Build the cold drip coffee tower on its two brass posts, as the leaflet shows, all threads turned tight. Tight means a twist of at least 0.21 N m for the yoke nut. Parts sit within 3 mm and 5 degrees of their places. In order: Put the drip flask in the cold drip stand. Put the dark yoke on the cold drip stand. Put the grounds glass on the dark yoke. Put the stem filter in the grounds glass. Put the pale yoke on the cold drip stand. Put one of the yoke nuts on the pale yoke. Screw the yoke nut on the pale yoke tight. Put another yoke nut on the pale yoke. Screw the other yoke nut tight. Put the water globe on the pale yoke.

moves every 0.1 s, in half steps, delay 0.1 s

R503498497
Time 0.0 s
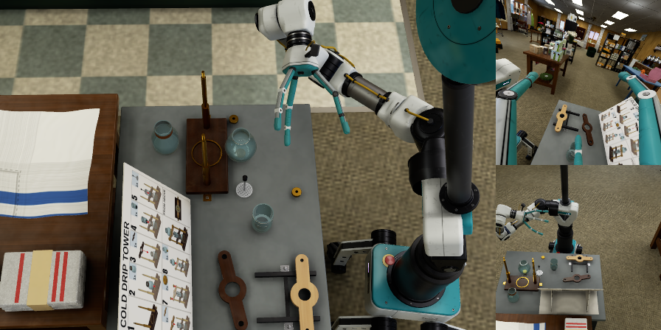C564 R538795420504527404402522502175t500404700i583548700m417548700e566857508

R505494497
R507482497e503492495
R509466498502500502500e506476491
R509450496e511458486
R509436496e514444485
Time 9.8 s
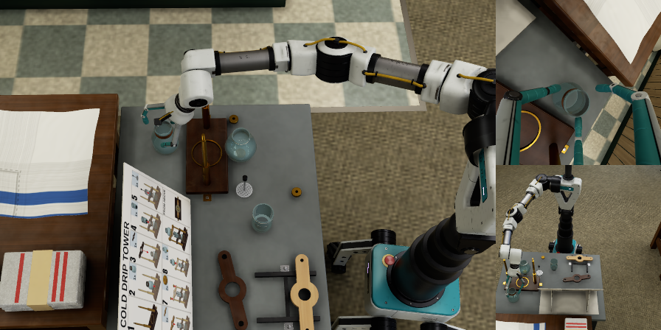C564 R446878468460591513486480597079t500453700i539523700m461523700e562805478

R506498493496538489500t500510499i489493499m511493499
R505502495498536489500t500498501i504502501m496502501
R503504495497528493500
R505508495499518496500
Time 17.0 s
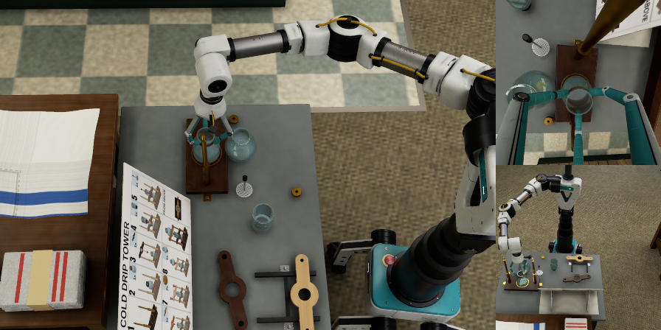C564 R479871458491599495409493540044t500473698i525514699m475515699e570802492

hold
R500496498
R500500498
R500504498
R500508498
R502510498
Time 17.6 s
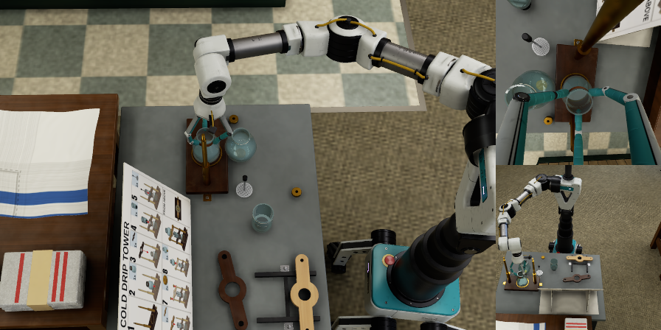C564 R479872458491599495409493540044t500473698i525514699m475515699e570802492

R502510498
R503510497500500500500
R502508498
R503506497
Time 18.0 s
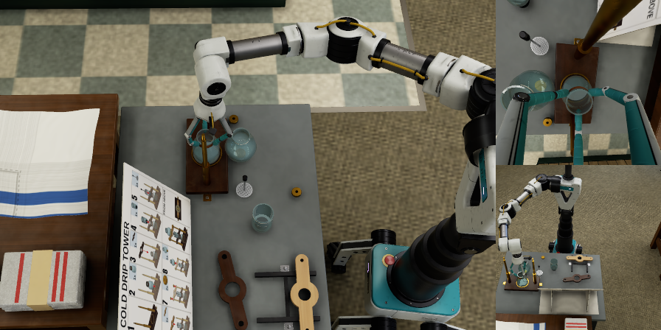C564 R478874458491599495409493540044t500473698i525515699m475515699e570803492

R502496498i468485488
hold
hold
hold
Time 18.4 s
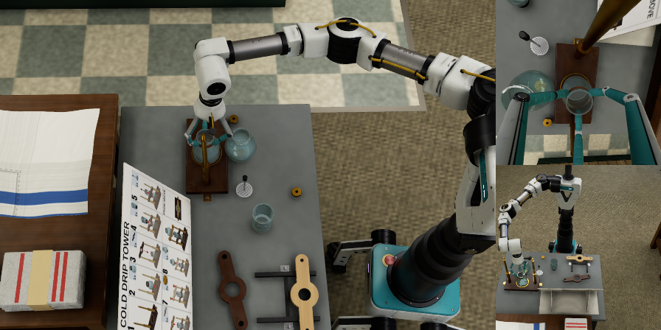C564 R479874458491599495409494540044t500473698i525515699m475515699e570803492

hold
Rt500519495i469484488m533485488
Rt500515496i475487491m527488491
Rt500506499i490495498m510495498
Rt500499500i500501500m499500500
Rt500499500i501501500m499501500
Rt500498500i501501500m499501500
Rt500498500i501501500m499501500
Rt500495500i504502500m496502500
Rt500493501i506503500m495503500
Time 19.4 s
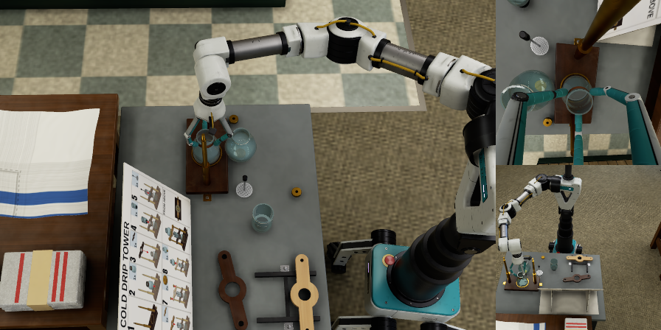C564 R479874458491599495409494540053t500468698i528517699m471517699e570803492

Rt500494501
hold
Rt500498500
hold
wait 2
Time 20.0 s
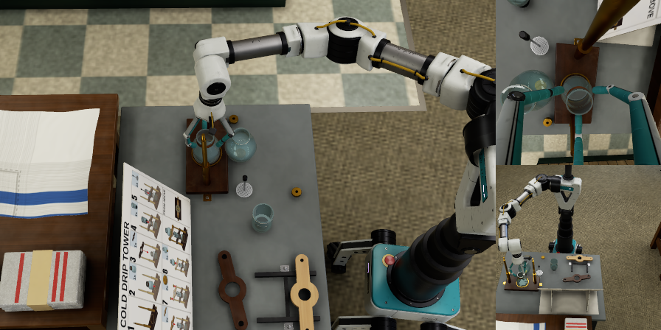C564 R479874458491599495409494540064t500461699i533520699m467519699e570803492

R503480497
R508462494
R526434485500504500500
R549420476498510498500t500497500i503501500m496502500
R579426461498528498500t500491500i508504500m492504500
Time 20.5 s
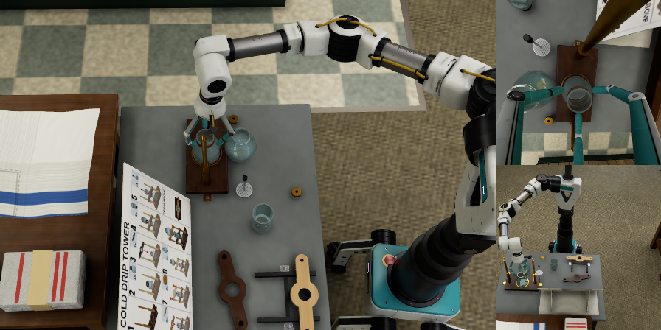C564 R480868457491599495409493541064t500461699i533520699m467519699e571800494

R603446444497546495500t500487500i512507500m488507500
R615476428495562493500t500487500i512507500m488507500
R614496413494574492500
R594512394494582492500i504502500
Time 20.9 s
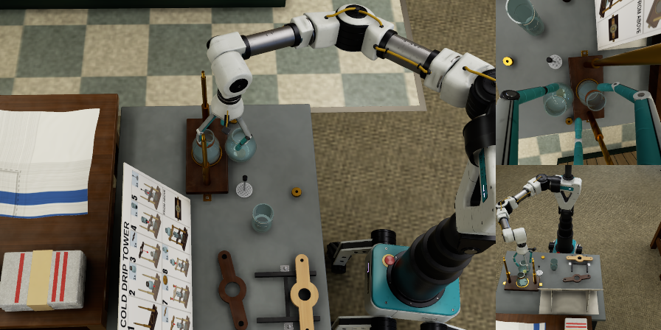C564 R493860450491599496419495558092t500447699i545526699m455526699e575799500

R567518378494590492500
R531520364496594491500
R505520355496598491500
R487518351496602491500
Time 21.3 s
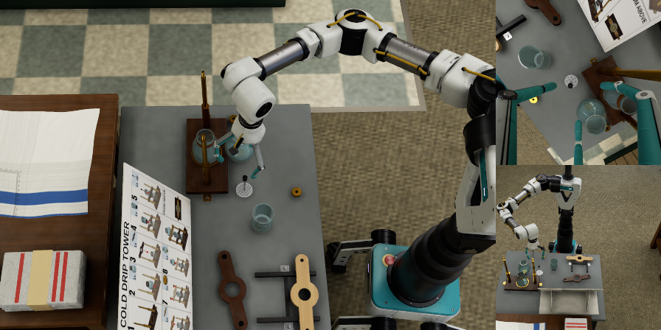C564 R505863431493600496458501591099t500444699i549528699m452528699e571804493

R483518352496604493500
R491520352497606495500
R499524354497606495500
R503532353499604496500
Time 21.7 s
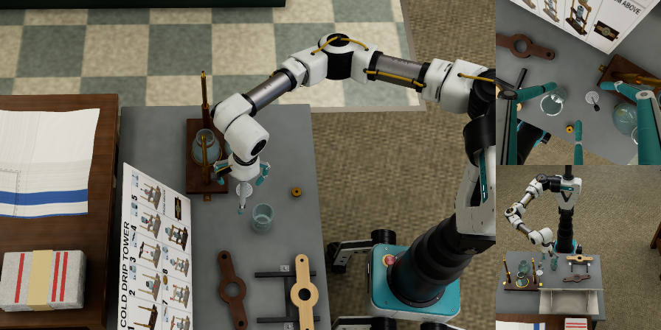C564 R503867408496600498513503599099t500444699i549528699m452528699e562807475

R500538356499602496500e469536376
R496544357499600496500
R492546358498596498500
R490550358500592498500
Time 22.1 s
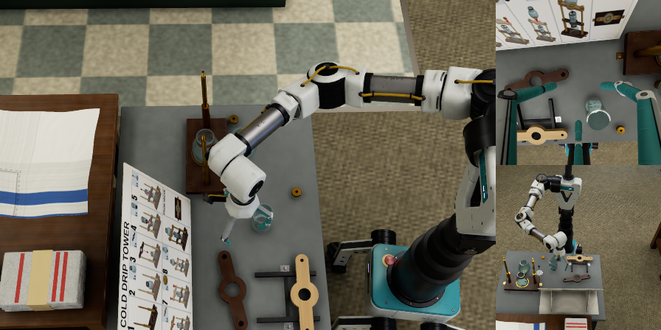C564 R503873386498600499563502577099t500444699i549528699m452528699e557812454

R489552362500584498500
R486554372500574498500
R487554386500562500500
R491548416500546500500
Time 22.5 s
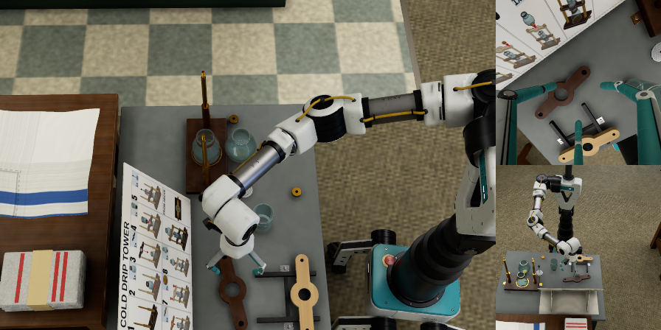C564 R500881365500600500591500542099t500444699i549528699m452528699e556814433

R497540444502530502500
R498524471500516502500
R501512488500508502500
hold
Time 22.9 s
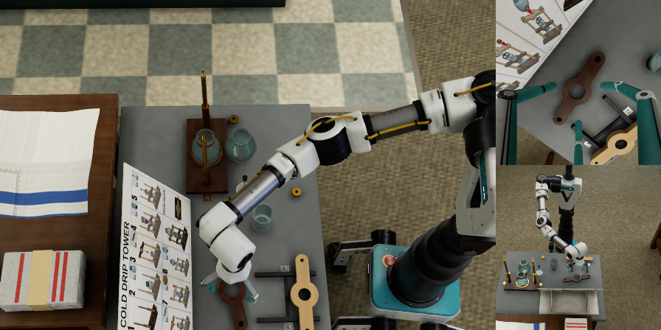C564 R499888356500600500597500526099t500444699i549528699m452528699e557814425

hold
hold
hold
R502510499
R500524498
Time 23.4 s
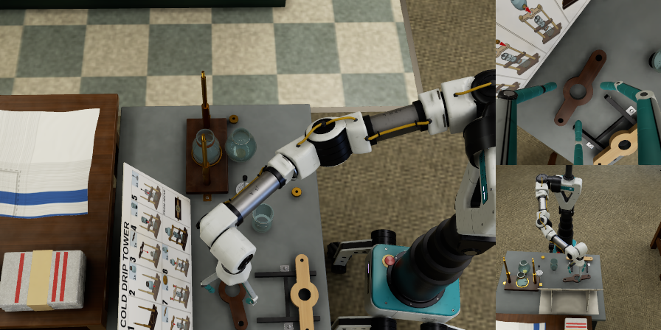C564 R499888356500600500597500525099t500444699i549528699m452528699e557815425

R502544499
R502554499
R502552499502500500500
R502542498
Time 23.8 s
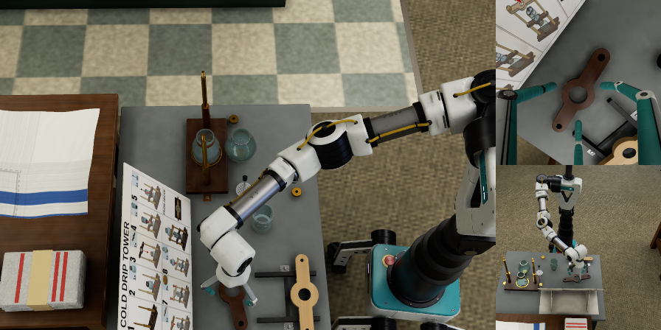C564 R499896355500600500597500525099t500444699i549528699m452528699e558817423

R500524498
R500512498500500500500
hold
Rt500503500i497498500m503498500
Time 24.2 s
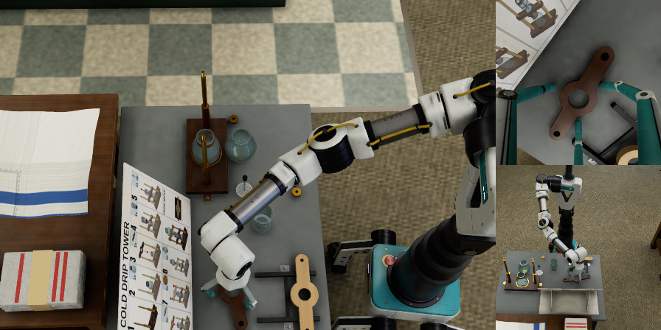C564 R499899355500600500597500525099t500444699i549528699m452528699e559818422

Rt500509500i492496500m508495500
Rt500513500i489494500m511493500
Rt500512500i489494500m511494500
Rt500501500i498499500m502499500
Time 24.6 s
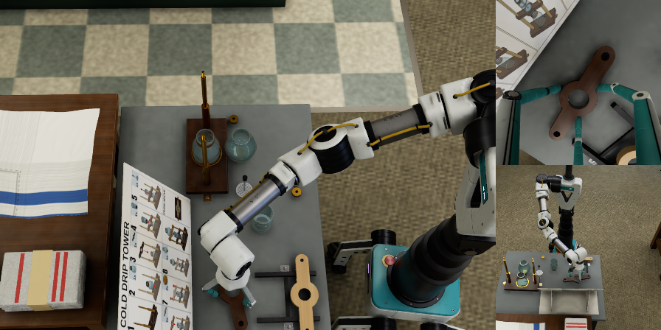C564 R499899355500600500597500525075t500456699i538523699m462522699e559818422

Rt500509499i490493499m510493499
Rt500521496i477485495m523485495
Rt500531493i465478490m534478490
Rm532479490
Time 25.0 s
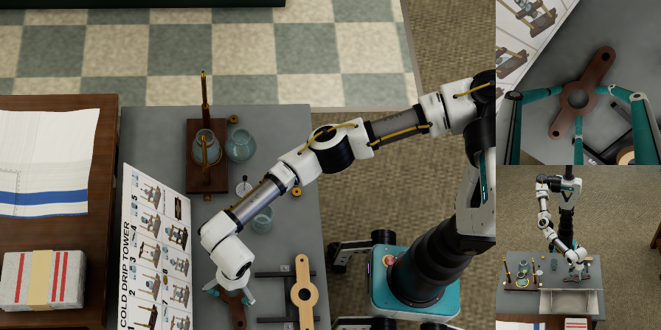C564 R499899355500600500597500525069t500458699i535522699m466521699e559818422

Rt500528494i468477490m530480491
Rt500526494i470477490m529480491
Rt500525495i471477491m528480492
Ri472478491m527481492
Rt500525495i473478492
hold
R504494501i474477492m526481492
R503480507
R502462519
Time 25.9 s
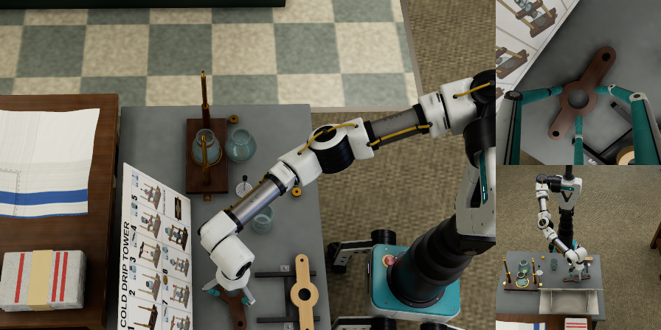C564 R499899355500600500597500525069t500458698i535522699m467520699e559818423

R502436546500502500500
R502416572i473477491m526480492
R505402595500504500500e489484602
R506398608500506500500
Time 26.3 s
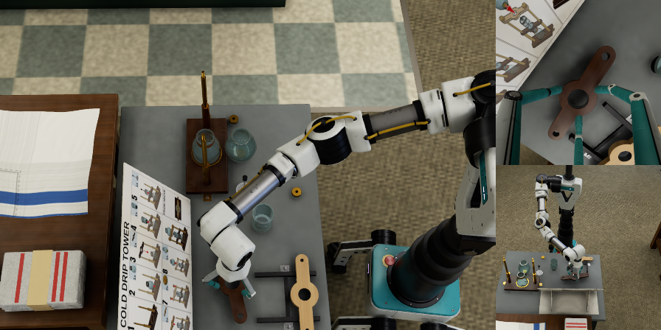C564 R499890363500600500597500525069t500458698i535521699m467520699e557816434

R507398612500506498500
R507396614500508498500t500527495i472476491m526479492
R507396612502508499500
R509394613502508499500
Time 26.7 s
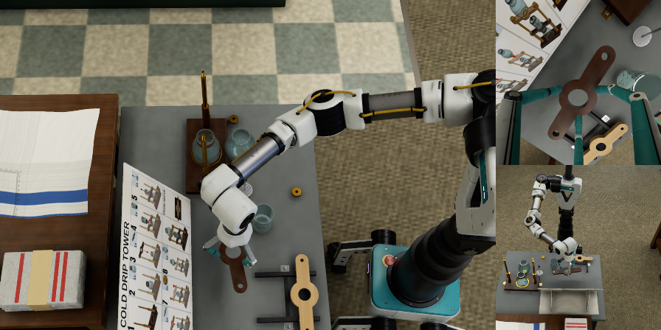C564 R500874380500600499598501521069t500458699i535521699m467520699e556812451

R511394613502508499500e505432604
R515396614500508498500e510418609
R517398615500508500500i473476491m525479492e514402610
R518402617500510498500e526408609
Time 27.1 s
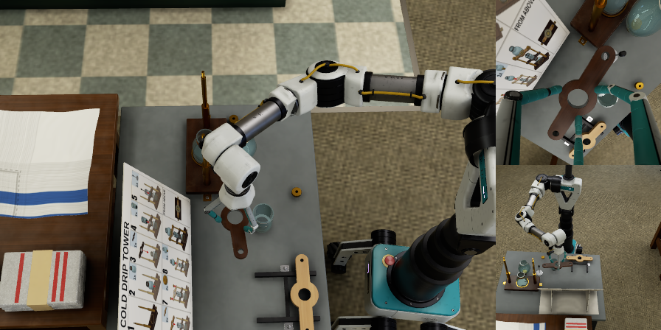C564 R501858398499600500599501517069t500457699i535521699m467520699e558801468

R518404619500510498500e532412602
R515406621500510498500e538416595
R507408621500508498500e540420585
R498408623500508498500e537430570
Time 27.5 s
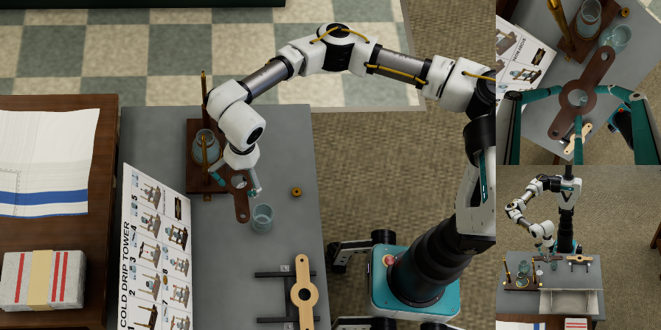C564 R503843417499600500599501512069t500457699i535520699m467519699e563787484

R484410622500508498500i474475491m524478492e536432558
R470412620500508500500e534432547
R457416617500508500500
R445420615502508500500
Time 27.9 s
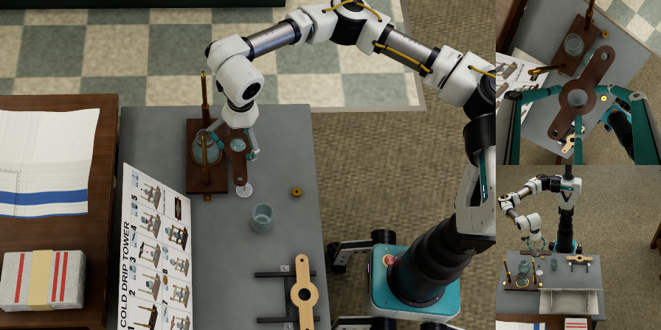C564 R500830437500600500600500507069t500457699i535520699m467519699e568777492

R436430606
R433440595502506500500
R443460571
R457480545
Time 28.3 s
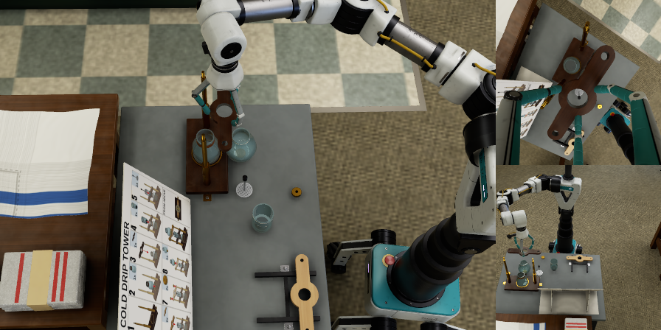C564 R490819454500600500600500504069t500457699i535520699m467519699e568770490

R474492523
hold
Rt500529494i474475491m523478492
R500496498
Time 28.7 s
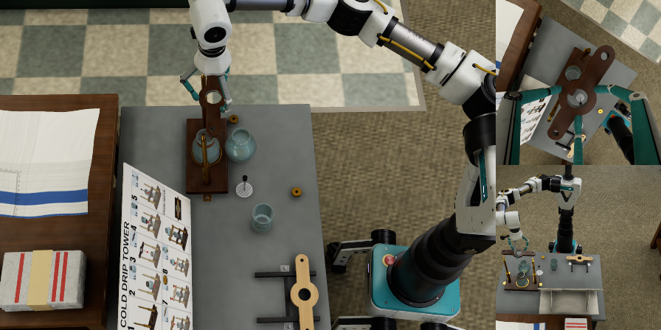C564 R486818458500600500600500503069t500457699i535520699m467519699e567769488

hold
hold
R487500495500498502500i473474491
R473506494
R464514494500496502500
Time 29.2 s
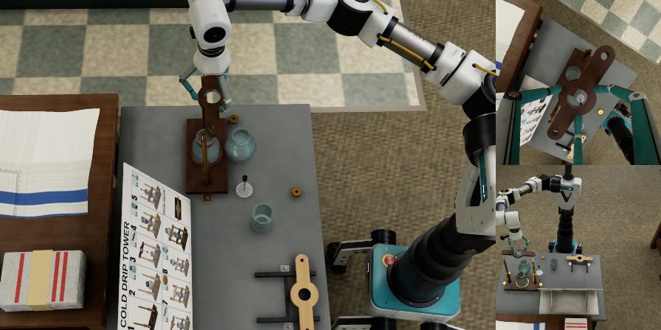C564 R484818458499600500600501504069t500456699i535519699m466518699e566769487

R466520494
R479526495
R491530496i474474491m522478493
R499530496
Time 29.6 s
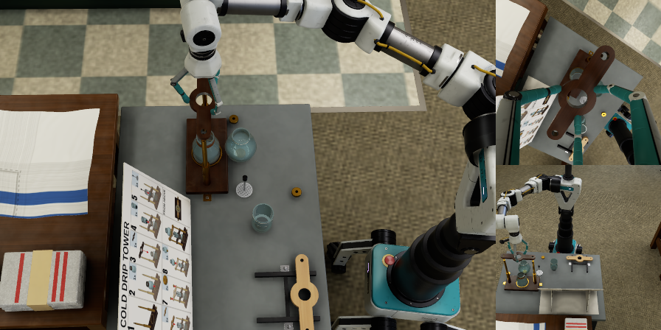C564 R479822458499600500600501505069t500456699i535519699m466518699e563770483

R500526498
R502518498i475473491m522479493
hold
R503502497
